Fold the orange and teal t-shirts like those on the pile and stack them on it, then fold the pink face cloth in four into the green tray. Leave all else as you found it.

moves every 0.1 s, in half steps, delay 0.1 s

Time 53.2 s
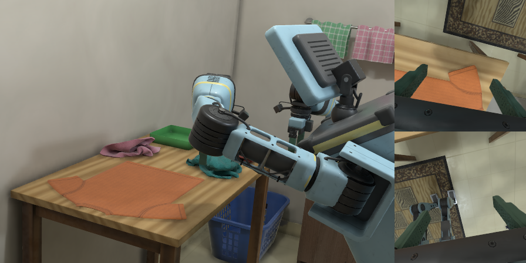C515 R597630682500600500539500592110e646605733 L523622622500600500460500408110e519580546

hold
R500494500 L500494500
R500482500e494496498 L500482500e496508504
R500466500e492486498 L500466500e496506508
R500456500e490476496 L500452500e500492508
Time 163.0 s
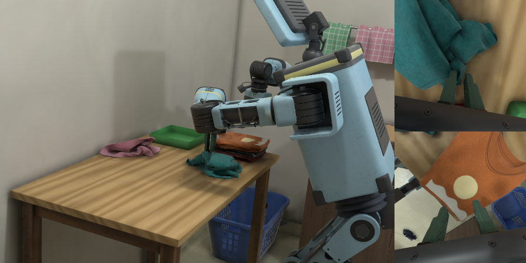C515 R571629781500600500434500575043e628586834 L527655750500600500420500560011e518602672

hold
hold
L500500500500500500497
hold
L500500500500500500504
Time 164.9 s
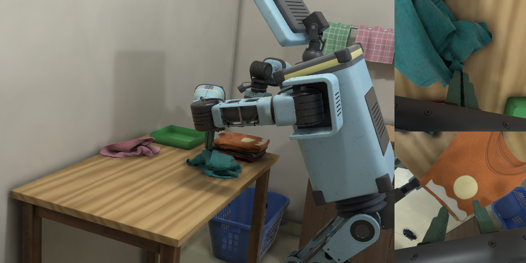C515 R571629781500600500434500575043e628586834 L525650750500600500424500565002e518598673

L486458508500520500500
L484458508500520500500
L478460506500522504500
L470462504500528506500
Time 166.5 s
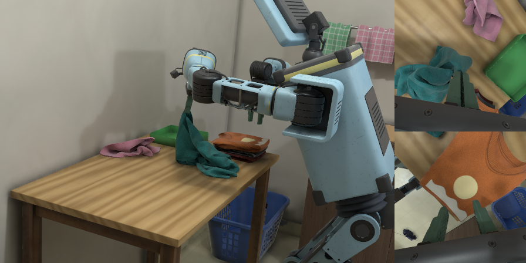C515 R571629781500600500434500575043e628586834 L500617754484599507497493600002e516576675

hold
L500500500
hold
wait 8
L494478502502500502500
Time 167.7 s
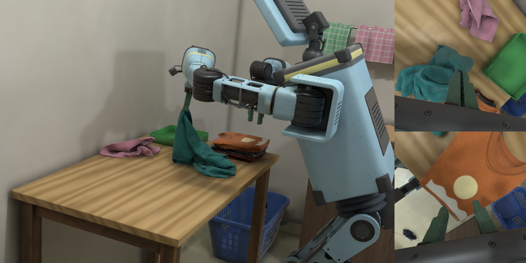C515 R571629781500600500434500575043e628586834 L500617755484599507498493600002e516576675

L490454504502500504500
L488442506502500504500
L488444506502500504500
L486444504502500504500
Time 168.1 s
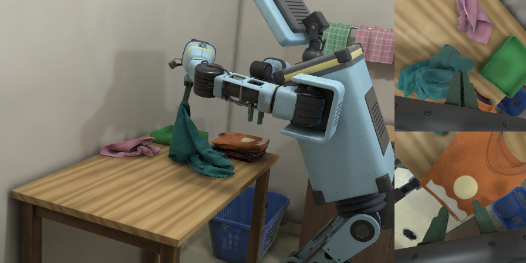C515 R572629781500600500434500575043e628586834 L498607756482598508498491600002e518569676

L488446504502502506500
L488444506
L488444506502500504500
L488446506502500504500
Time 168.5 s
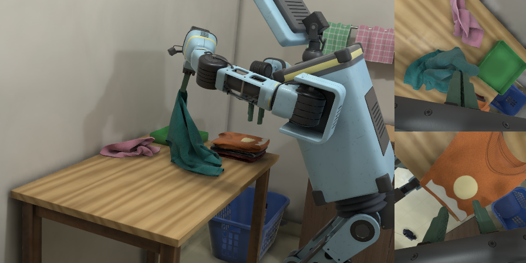C515 R571629781500600500434500575043e628586834 L495595757479597509499490600002e521562679

L488450506502500506500
L492468502
hold
hold
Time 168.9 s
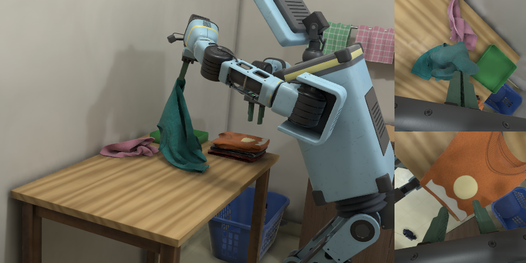C515 R572629781500600500434500575043e628586834 L493587758476597511499489599002e523558680

L500500500
hold
hold
hold
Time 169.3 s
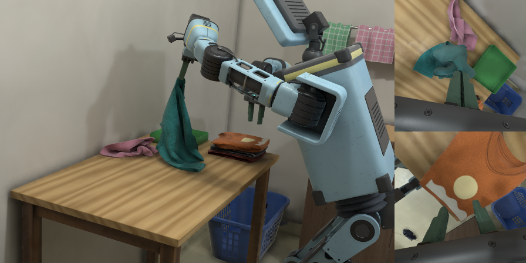C515 R571629781500600500434500575043e628586834 L493587758476597511499489599002e523558680

hold
hold
hold
hold
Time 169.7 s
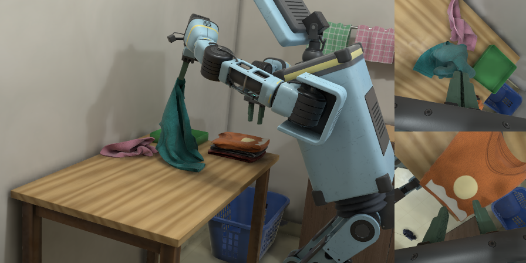C515 R571629781500600500434500575043e628586834 L493587758476597510499489599002e523558680

hold
hold
hold
hold
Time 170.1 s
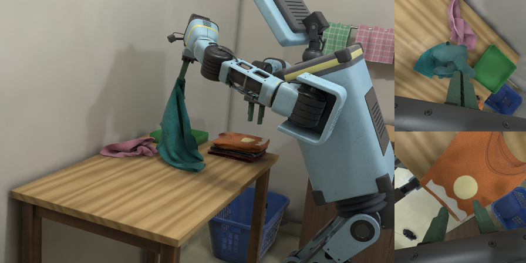C515 R571629781500600500434500575043e628586834 L493587758476597510499489599002e523558680

hold
hold
hold
hold
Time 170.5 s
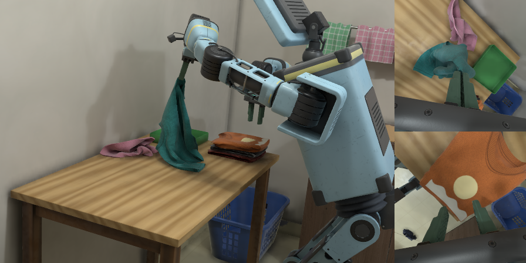C515 R571629781500600500434500575043e628586834 L493587758476597510499489599002e523558680

hold
hold
hold
hold
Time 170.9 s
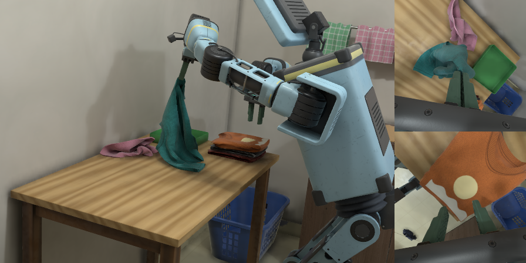C515 R571629781500600500434500575043e628586834 L493587758476597510499489599002e523558680

hold
hold
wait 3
R490498502504488506500
R480498504508476514500
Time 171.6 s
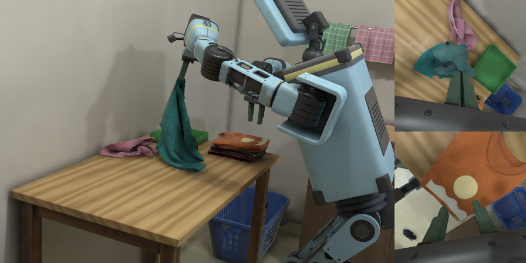C515 R571629781500600500433500574043e627586834 L493587758476597510499489599002e523558680

R478498502508472516500
R478498502508472516500
R478496504508472516500
R478496504508472516500
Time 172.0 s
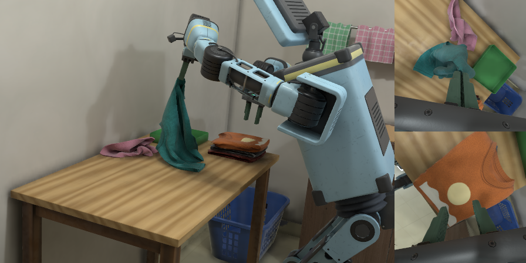C515 R566629781487599505420487558043e628587834 L493587758476597510499489599002e523558680

R476498502508472516500
R476498502508472518500
R478498502508472518500
R478496502508472516500
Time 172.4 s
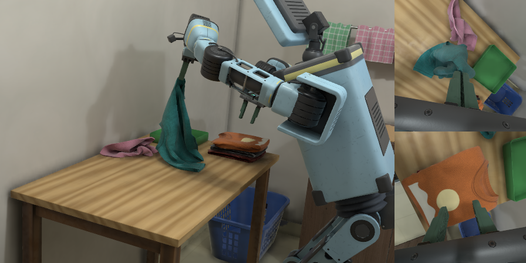C515 R561628782473596506412473539043e630587834 L493587758476597511499489599002e523558680

R478496500510472516500e512494502
R478496500510472516500
R478496502508472516500
R478498502508472516497
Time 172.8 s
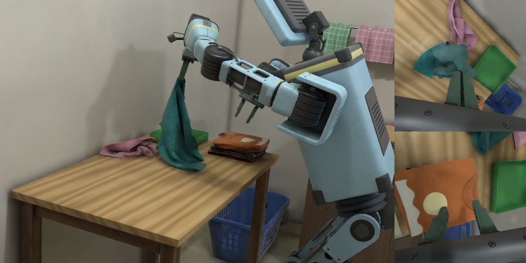C515 R556627782461592506410460518043e633586834 L493587758476597511499489599002e523558680

R478496500508472516497
R478496500508472516500
R478496500508472518500
R478496500508472518500
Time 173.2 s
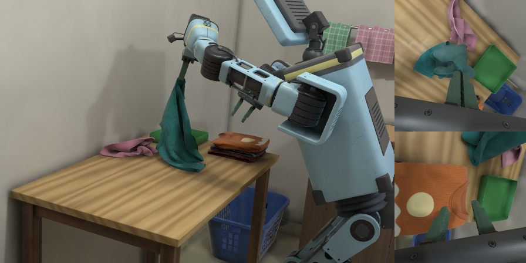C515 R551627782449586501414449496040e637587834 L493587758476597511499489599002e523558680

R480496500508472516500
R480496498508472516500
R480496498508472516500
R478496500510472516500
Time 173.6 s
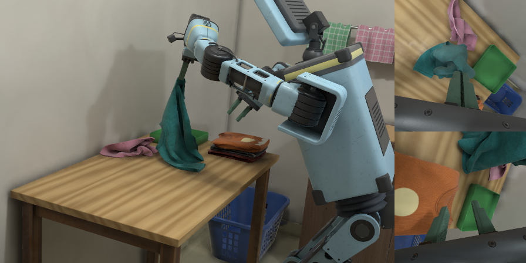C515 R547626782439579494424440475040e641587834 L493587758476597511499489599002e523558680

R476498498516478518500
R476500496520484520500
R474498494524486522500
R474498496524486522500
